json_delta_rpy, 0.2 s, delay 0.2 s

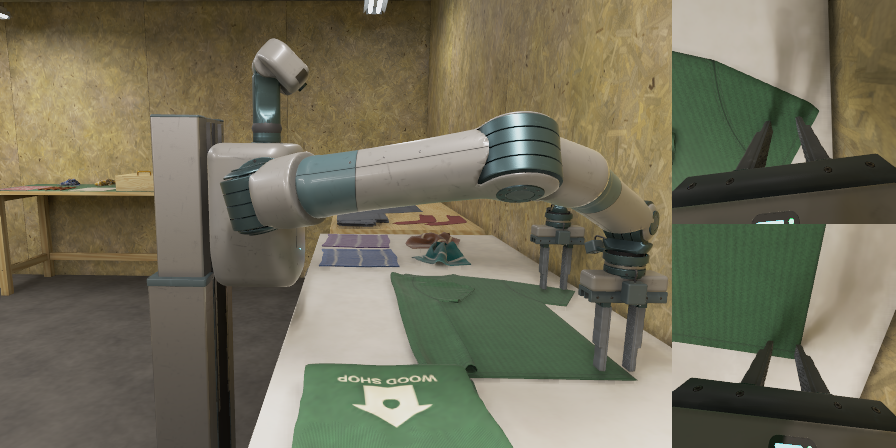R 712 -247 825, 0 0 -100, 100 0 0, 41. L 811 247 825, -1 -1 -100, 100 -1 -1, 44. Base. Camera 226 -1074 1206, -2 99 -16, 100 2 0

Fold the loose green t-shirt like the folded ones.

{"right": {"position": {"x": 0.5, "y": 1.0, "z": -0.9}}, "left": {"position": {"x": 0.6, "y": -0.5, "z": -1.0}}}
